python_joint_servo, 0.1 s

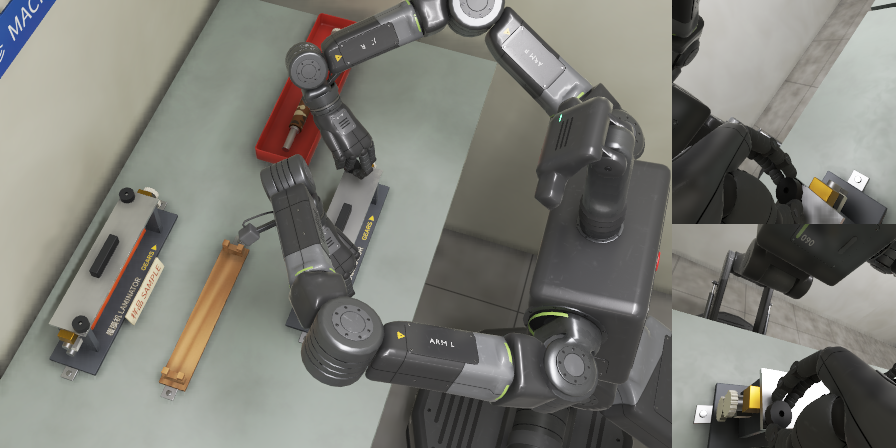R joints 126 22 -126 72 -25 93 62, 487 -131 118, -1 -1 -100, -89 46 0, 21, tips 14 29 124, 23 64 125, 6 66 125, -10 43 56, -22 41 51. L joints 119 20 -108 83 129 -113 -146, 447 133 118, 0 0 -100, 89 -46 0, 21, tips 15 -29 124, 23 -64 125, 6 -65 126, -10 -43 56, -22 -42 51. Torso joints 180. Base. Camera 219 783 1456, 16 -49 -85, -95 -33 1
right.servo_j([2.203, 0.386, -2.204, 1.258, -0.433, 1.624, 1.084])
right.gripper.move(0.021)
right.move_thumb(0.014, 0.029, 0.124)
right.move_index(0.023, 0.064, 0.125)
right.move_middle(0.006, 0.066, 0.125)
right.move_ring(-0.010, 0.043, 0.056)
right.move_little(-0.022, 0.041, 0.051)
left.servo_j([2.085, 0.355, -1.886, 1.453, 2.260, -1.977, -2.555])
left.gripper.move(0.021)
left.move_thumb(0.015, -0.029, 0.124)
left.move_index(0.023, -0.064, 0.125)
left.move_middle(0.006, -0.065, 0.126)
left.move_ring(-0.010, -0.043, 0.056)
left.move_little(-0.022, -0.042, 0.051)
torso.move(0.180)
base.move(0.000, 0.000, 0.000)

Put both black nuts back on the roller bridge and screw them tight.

right.servo_j([2.208, 0.497, -2.170, 1.364, -0.434, 1.451, 1.329])
right.gripper.move(0.006)
right.move_thumb(0.017, 0.041, 0.121)
right.move_index(0.023, 0.061, 0.124)
right.move_middle(0.006, 0.060, 0.123)
right.move_little(-0.021, 0.041, 0.052)
left.servo_j([2.123, 0.315, -1.926, 1.511, 2.167, -1.989, -2.795])
left.gripper.move(0.006)
left.move_thumb(0.014, -0.035, 0.122)
left.move_index(0.023, -0.062, 0.125)
left.move_middle(0.006, -0.060, 0.124)
torso.move(0.181)
